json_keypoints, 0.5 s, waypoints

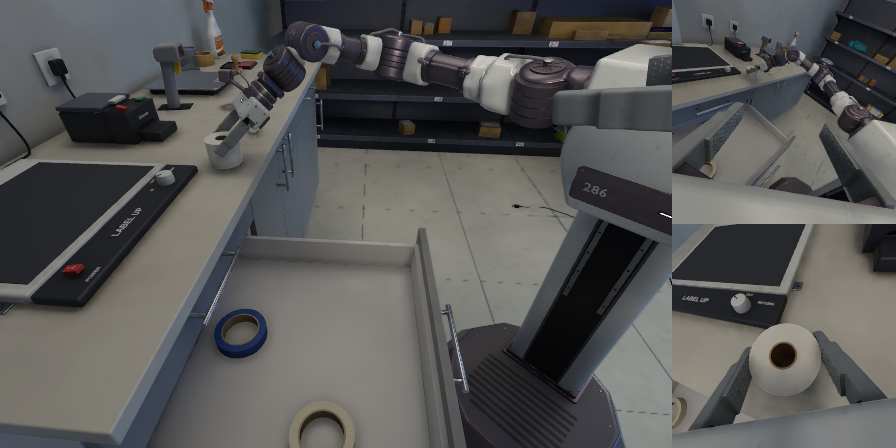R 519 -699 334, 73 -23 -64, -31 -95 0, 75. L 450 -17 589, -22 -93 -29, -98 20 9, 104. Camera 785 51 666, -51 -62 -60, -77 64 -1
{"right": {"points": [431.5, -671.0, 411.1, 533.4, -654.2, 333.8, 504.3, -744.1, 333.7]}, "left": {"points": [475.9, 94.5, 624.2, 389.4, -5.1, 595.3, 510.4, -29.6, 583.6]}}

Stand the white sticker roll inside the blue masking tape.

{"right": {"points": [430.7, -670.0, 477.9, 531.2, -657.7, 400.7, 505.0, -738.6, 400.6]}, "left": {"points": [475.5, 95.1, 624.2, 389.1, -4.5, 595.4, 510.1, -29.0, 583.8]}}
